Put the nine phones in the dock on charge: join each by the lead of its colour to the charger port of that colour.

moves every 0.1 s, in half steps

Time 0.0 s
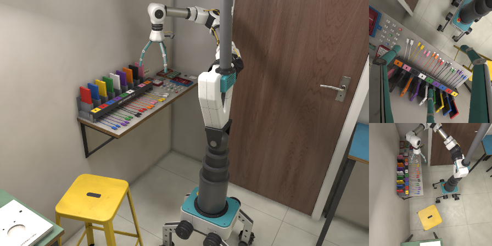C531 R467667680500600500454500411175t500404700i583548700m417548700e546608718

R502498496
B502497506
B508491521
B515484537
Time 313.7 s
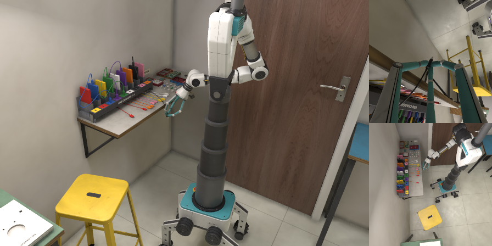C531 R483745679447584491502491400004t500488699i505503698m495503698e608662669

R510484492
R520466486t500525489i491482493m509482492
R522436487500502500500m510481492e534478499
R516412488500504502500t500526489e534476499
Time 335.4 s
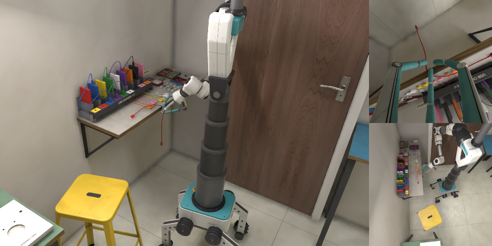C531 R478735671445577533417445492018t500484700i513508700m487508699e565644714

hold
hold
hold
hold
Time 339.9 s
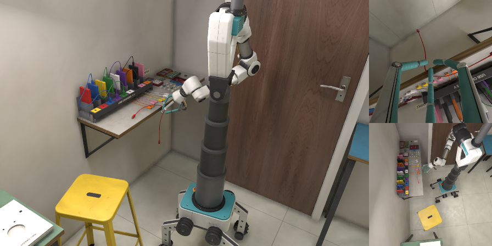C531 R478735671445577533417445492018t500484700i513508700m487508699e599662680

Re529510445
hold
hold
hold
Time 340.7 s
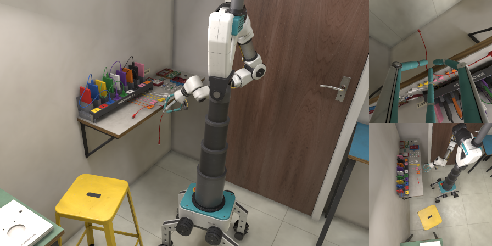C531 R481733670445577533417445492019t500484700i514508700m487508699e604663672

R568446496500504500500
R576436514482498488500
R575432528461490471500e529398637
R557460535447484459500e486388678
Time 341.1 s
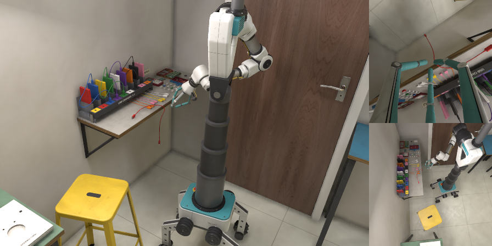C531 R494723672451585522413451497020t500483700i514508700m486508699e613652681

R533506537443482451500e444400675
R505552532461490461500
R481582524494502484500
R468602511516508500500
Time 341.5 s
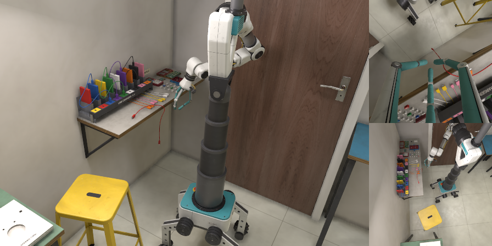C531 R496733677467594504406467500020t500483700i514508700m486508699e605644700

R460610503518506506500
R454612507
R452614513
R454614515
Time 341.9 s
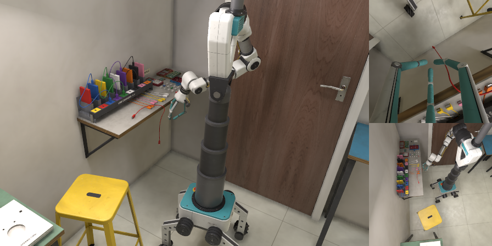C531 R488752679465593511406465500020t500483700i514508700m486508699e599656689

R454612513
R454612513
R452612513
R456610513
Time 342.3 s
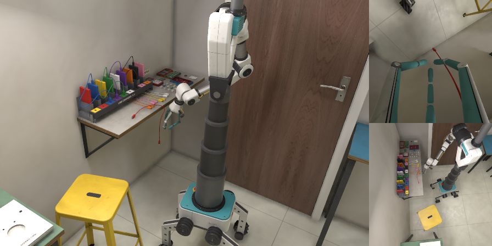C531 R480772681465593511406465500020t500483700i514508700m486508699e588665682

R458602513
R464588511
R470568509
R480546506
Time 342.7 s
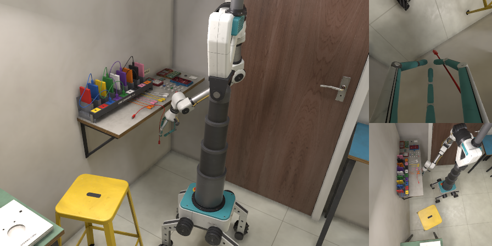C531 R474787683465593510406465500020t500483700i514508700m486508699e577671677

hold
hold
hold
hold
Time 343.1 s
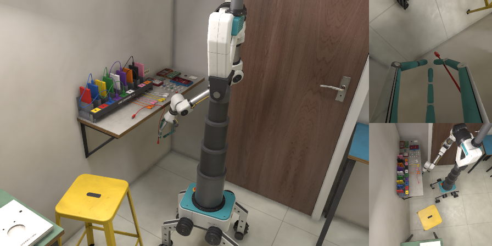C531 R473789684465593511406465500020t500483700i514508700m486508699e575672675

hold
R496506484506502498500t500502500i499499500m501499500
R489512472510502494500t500501500e477514469
R483518460512502492500e465520457
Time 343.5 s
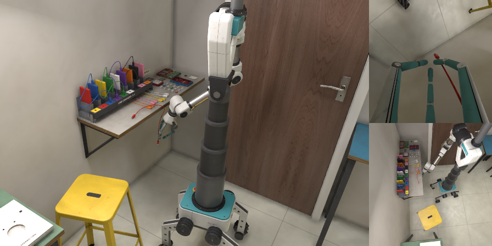C531 R472790681467593514406466499018t500485700i513508700m487507699e573673673

R477518461512502494500e461518457
R475518471508502496500
R476514485506502498500
R482508494
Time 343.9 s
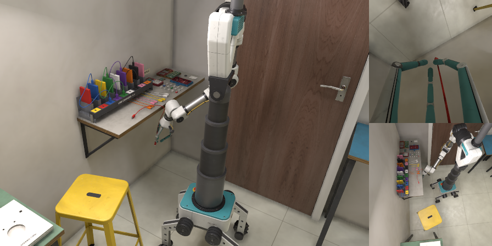C531 R468793678469593519405469499018t500485700i513508700m487507699e567676666

hold
hold
Rt500504500i497499500m502499500
Rt500506500i496498500m504498500
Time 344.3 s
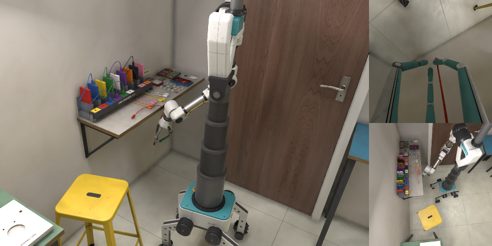C531 R467794677469593519405469499015t500487700i512507700m488507699e565676665

Rt500506500i496498500
Rt500506500i496497500m504498500
Rt500506500i496497500m504498500
Rt500506500i496497500m504498500
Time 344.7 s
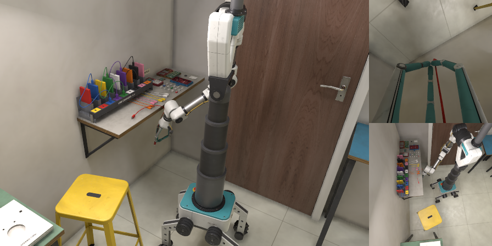C531 R467794677469593519405469499003t500494700i507504700m492505699e565676665

R502496498i496498500m504498500
R506486496i495497500m504497500
R510476494t500504498i496498498m503498498
R512468492t500507497i493496497m506496497
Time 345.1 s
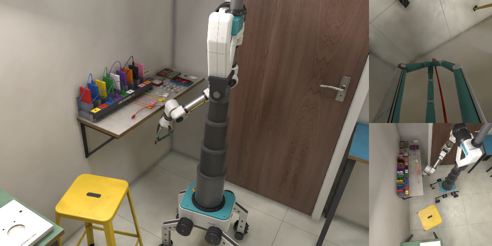C531 R468792677469593519405469499000t500496700i506504700m494504700e567676666

R510468492m506496497
R506476494
Rt500511496i489493495m511493496
R502494498i488492495m511493495
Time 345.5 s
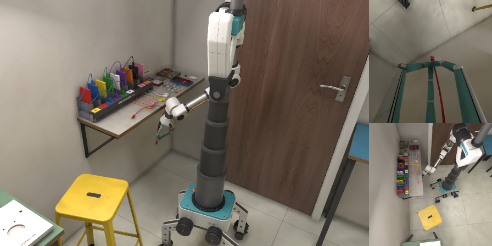C531 R469788676469593519405469499000t500497700i505504700m495504699e570675667

hold
hold
hold
hold
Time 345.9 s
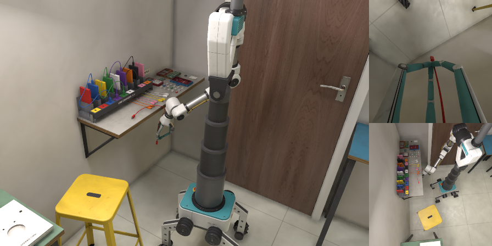C531 R469788676469593519405469499000t500497700i505504700m495504699e570675667

R506500498
R510500498m510493496
R516502498t500505497i494495496m506495497
R516502500t500495499i503500498m497500499
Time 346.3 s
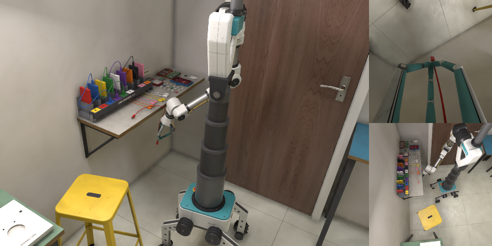C531 R471789676469593519405469499000t500496699i505504699m495504699e571675667

Rt500488500i509504500m491504500
Rt500488501
Rt500492501
hold
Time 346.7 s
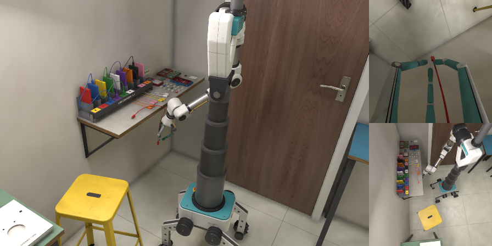C531 R472789677469593519405469499019t500484700i513507700m486508699e572675667

Ri501501500
hold
hold
hold
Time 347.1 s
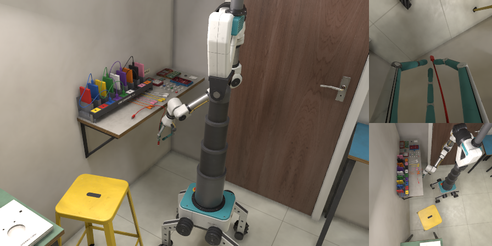C531 R472789677469593519405469499020t500484700i514508700m486508699e572675667

hold
hold
hold
hold
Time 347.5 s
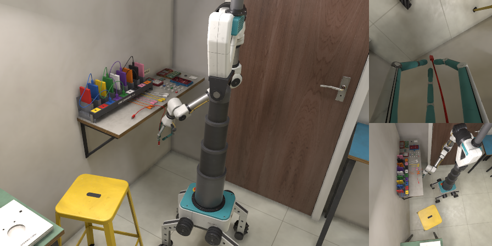C531 R472789676469593519405469499020t500484700i514508700m486508699e572675667

hold
hold
R496502494t500502500i499499500m501500500
R492508490
R490514490
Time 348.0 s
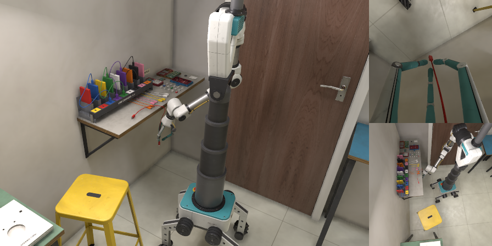C531 R471790676469593519405469499018t500485700i514508700m487508699e571675666

R492518492
R494512496500500500500
R498506496
hold
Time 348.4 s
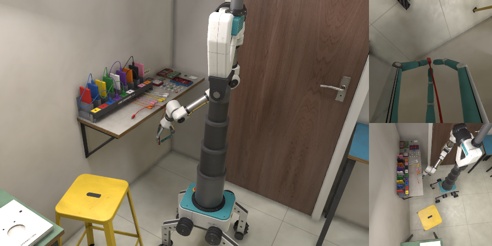C531 R470792675469593519405469499017t500485700i513507700m487508699e569676665

Rt500504500i497499500m502499500
Rt500506500i495498500m504497500
Rt500506500i495498500
Rt500506500i496497500m504497500
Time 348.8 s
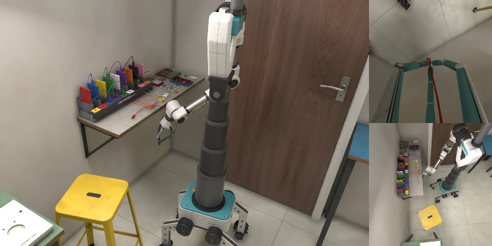C531 R470792675469593519405469499008t500491700i509506700m490506699e569676665

Rt500506500i496497500m504498500
Rt500506500i496497500m504498500
Rt500507499i495497500m505497500
Rt500507499i495497500
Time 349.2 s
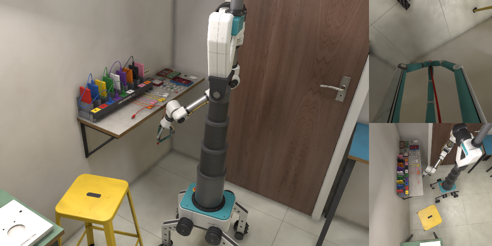C531 R470792675469593519405469499002t500495701i506504700m492506700e569676665

Ri494496499m506496499
Rt500506498i496498498m503497498
Rt500511496i490494496m510493496
Rt500513495i488493495m513492495
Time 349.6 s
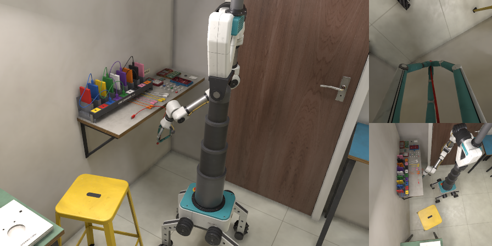C531 R470792675469593519405469499000t500495701i504503700m492506701e569676665

R502496498t500511496i490493496m511492496
R506486496t500509497i493495497m509493497
R510474492
R514466490t500510496
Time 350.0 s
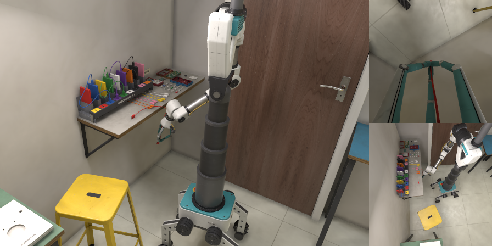C531 R471791675469593519405469499000t500495702i504503701m492506701e570676665

R514464490
R510474492
R506486496
hold
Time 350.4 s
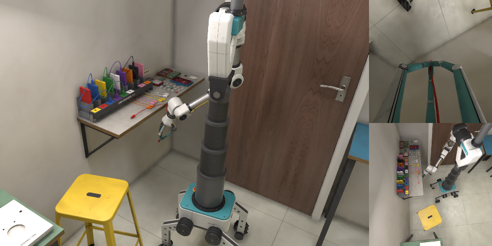C531 R473787673469593519405469499000t500495702i504503701m492506701e574675666

hold
hold
R508482488500500498500t500511496i490494496m511492496
R519464476498500498500t500512495i490493495m511492495
R529444463498500496500
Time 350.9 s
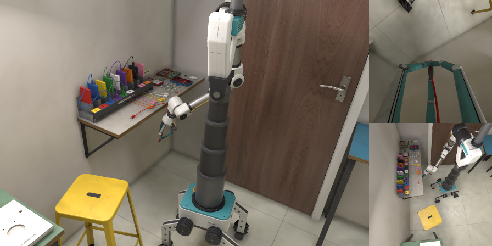C531 R474784672470594518405470499000t500495702i504503700m492506701e575674667

R535430455496500494500e544488515
R531418451496500494500e540488515
R527412451496500494500
R515404452496500494500t500513495i489493495m512491495
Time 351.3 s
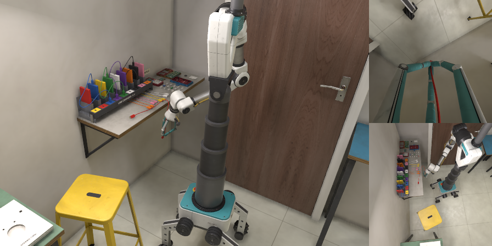C531 R479774665472595516404472499000t500495701i504503700m492506700e583673668

R507396456496500492500t500512496i490493496m511492496
R495390460496500492500t500513495i489493495m512491495
R489390462496500492500
R485388464496500492500
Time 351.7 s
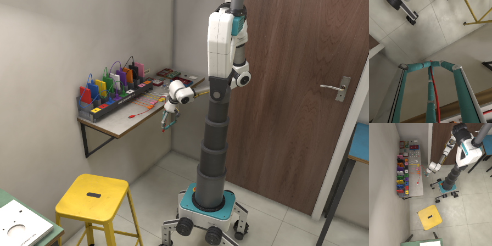C531 R480757658476596514403476500000t500495701i504503700m492506701e583672668

R483388464496500492500
R479388465496500492500t500512496i490493496m511492496
R477390463496500492500e448512493
R471392463496500492500
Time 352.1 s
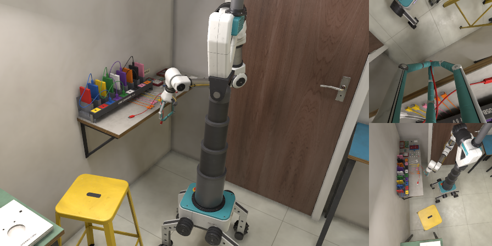C531 R476736651481597511402480501000t500495701i504503700m492506701e577674666

R467394465496500492500t500512495
R459394465496500494500
R457396465496500494500
R455404465496500494500e400502494
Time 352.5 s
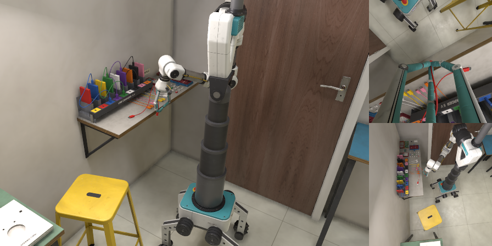C531 R470718646484598509401484501000t500495701i504503700m492506701e563677663

R455412465e382472575
R463424473498500494500e377442633
R472436483498500494500i489492495m512491495e387428641
R484456490e422440600
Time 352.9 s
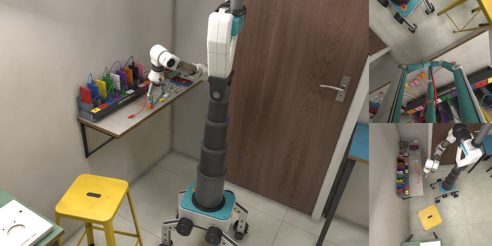C531 R463705641487599508401487501000t500495701i504503700m492506701e543670678

Re459464555
hold
Ri490493495m512492495
hold
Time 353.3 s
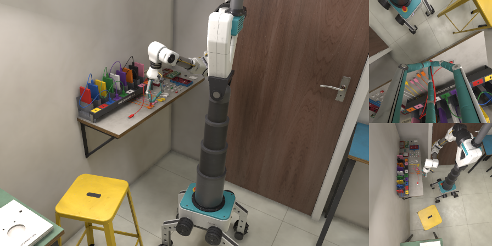C531 R462702640488599507401488501000t500495701i504503700m492506701e538666684

hold
hold
hold
hold
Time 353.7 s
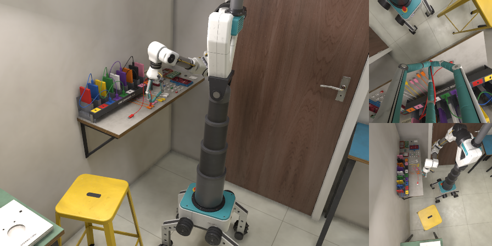C531 R462702640488599507401488501000t500495701i504503700m492506701e538666684

hold
hold
hold
hold
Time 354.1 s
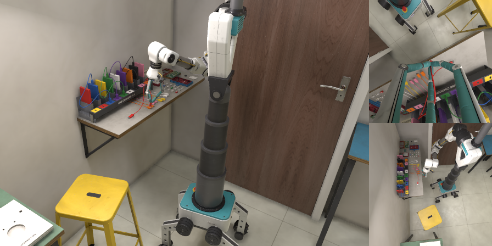C531 R462702640488599507401488501000t500495701i504503700m492506701e538666684

hold
R488482494500504500500i489493495e478484517
R472466491500508502500e449466531
R450444487500514502500e415444542
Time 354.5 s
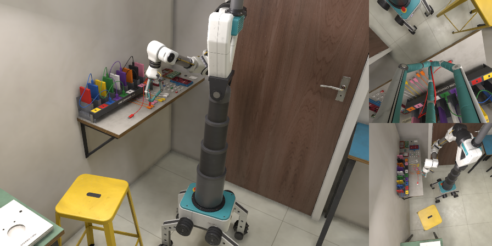C531 R460700640488599507401488503000t500495701i504503700m492506701e534664686

R436428485498518502500e395428544
R424414480498522502500e381414537
R418406480496524502500e383408529
R416402478496524504500e388406517
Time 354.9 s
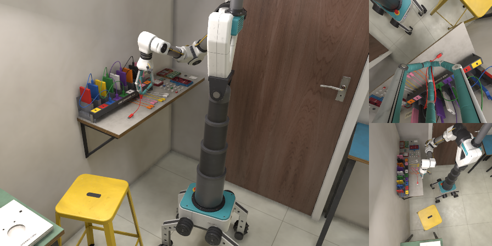C531 R448687637488599508402486515000t500495701i504503700m492506701e515651692

R414402478496524504500e396408508
R415402476496524504500e402400504
R414402478496526504500e406386506
R414400478496526504500e410368508
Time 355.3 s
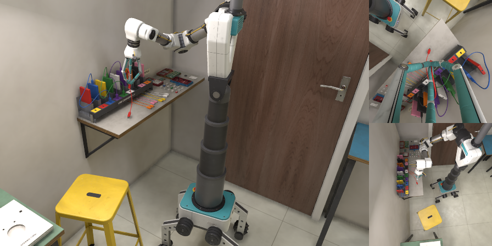C531 R435673635487599508405485527000t500495701i504503700m492506701e497634693

R414402480498524504500e418358508
R410404480496524504500e426352500
R406410482496524502500e434348492
R396422490494524502500e444352485
